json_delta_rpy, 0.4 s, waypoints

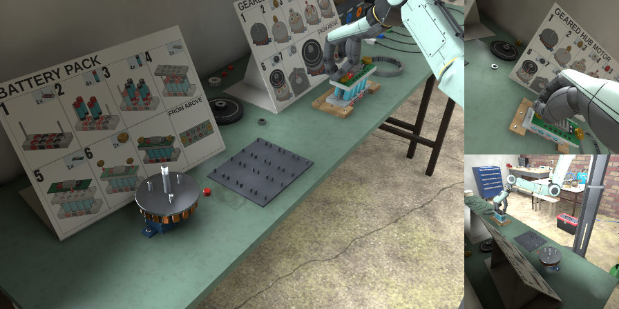R 558 280 100, 0 1 -100, 59 81 1, 0, tips 33 56 142, 28 67 148, 7 68 147, -14 52 67. Base. Camera -537 393 642, 79 12 -60, 14 -99 -1

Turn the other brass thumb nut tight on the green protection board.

{"arm": {"position": {"x": -0.3, "y": -2.1, "z": -1.6}, "rotation": {"roll": -0.3, "pitch": 0.1, "yaw": 0.0}, "grip": 0.29, "thumb": {"thumb_x": -11.8, "thumb_y": -27.8, "thumb_z": 4.5}, "index": {"index_x": 2.4, "index_y": 17.2, "index_z": 3.6}, "middle": {"middle_x": 1.0, "middle_y": 12.7, "middle_z": 2.7}, "ring": {"ring_x": 0.0, "ring_y": -3.2, "ring_z": 11.4}}, "base": {"forward": -0.1, "left": 0.0, "turn_left": 0.0}}
